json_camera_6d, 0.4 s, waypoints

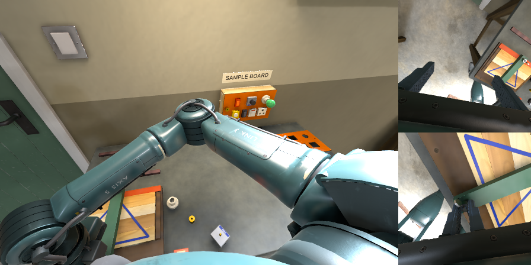R -226 298 345, 0 78 63, 0 -63 78, 15. L -511 91 234, 0 78 63, 88 -30 37, 110. Base. Head -28 39. Camera 506, 0 -78 -63
{"right": {"position": [-0.226, 0.298, 0.345], "rotation": [-1.000, 0.002, 0.005, 0.003, -0.628, 0.778], "gripper": 0.015}, "left": {"position": [-0.511, 0.091, 0.234], "rotation": [-0.478, -0.554, 0.682, 0.878, -0.301, 0.371], "gripper": 0.110}, "base": [0.000, 0.000, 0.000], "head": [-0.497, 0.681]}

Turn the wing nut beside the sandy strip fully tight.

{"right": {"position": [-0.226, 0.297, 0.345], "rotation": [-0.961, -0.171, 0.219, 0.278, -0.603, 0.748], "gripper": 0.009}, "left": {"position": [-0.511, 0.091, 0.235], "rotation": [-0.478, -0.553, 0.682, 0.878, -0.301, 0.371], "gripper": 0.110}, "base": [0.000, 0.000, 0.000], "head": [-0.496, 0.681]}
